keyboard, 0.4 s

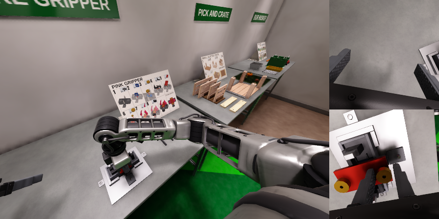R -159 442 208, 0 100 0, 57 0 -82, 31. L -426 349 121, -6 81 58, 100 0 9, 110. Base. Camera 525, 0 61 79, 100 0 0

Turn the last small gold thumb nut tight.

R> a1 f1 w1 q34
